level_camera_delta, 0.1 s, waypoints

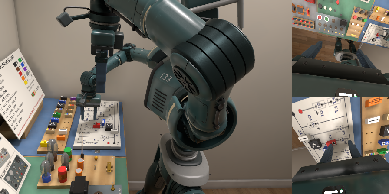R -208 633 950, 0 100 0, -99 0 -13, 48. L -82 222 516, 0 100 0, -13 0 99, 110. Base. Camera 724, 6 45 89, 99 -13 0

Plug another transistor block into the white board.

R373502489499500500500 L500500500 B500500499
